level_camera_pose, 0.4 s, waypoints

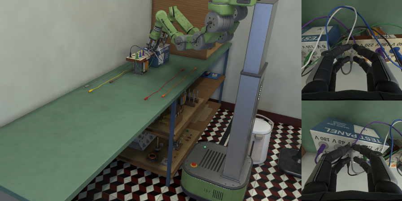R 107 565 2197, -29 95 7, -22 0 -98, 3, tips 18 -10 147, 18 10 147, -18 11 147, -18 -10 146. L 23 571 2029, -24 95 19, -54 3 -84, 3, tips 18 9 147, 18 -10 147, -18 -11 147, -18 11 147. Base. Camera 742, 1 44 90, 100 -3 0
R527641799471595507478500402003t500500500i500500500m500500500r500500500 L506643757476595519446503416003t500500500i500500500m500500500r500500500 B500500500

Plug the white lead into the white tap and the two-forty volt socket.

R527642799472596506478500402003t500501500m500465478r500534479 L506644757476595518446502416003i500500501m500529484r500468482
